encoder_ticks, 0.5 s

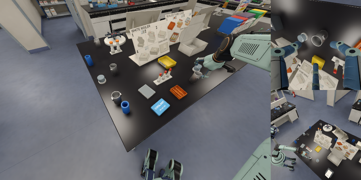R joints -2 19 79 -6 39 -121, 656 5 162, 52 -4 -85, -50 79 -35, 88, tips 0 -52 146, 45 26 146, -45 25 146. Torso joints 128. Base. Head 23 53. Camera 56 239 549, 55 23 -80, 39 -92 0
2027,2259,2951,1979,2489,667,88,0,-52,146,45,26,146,-45,25,146,128,0,0,2048,2307,2654

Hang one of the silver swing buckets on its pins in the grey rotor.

2050,2326,2844,2052,2532,679,88,0,-52,146,45,26,146,-45,26,146,128,0,0,2048,2307,2654
